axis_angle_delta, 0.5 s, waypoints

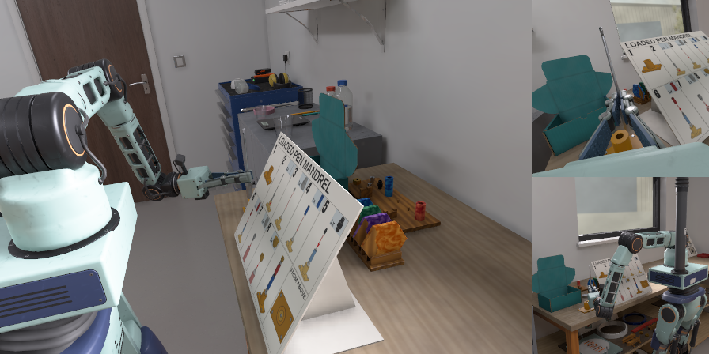R 357 369 133, 89 -44 12, -44 -90 0, 4. Base. Camera 238 -521 501, 18 90 -39, 97 -23 -9

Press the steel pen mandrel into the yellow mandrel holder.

position: 0.9 1.0 -0.1; rotation: -0.96 0.16 0.23 0.6; gripper: 0.0
base: 0.0 -0.1 0.0
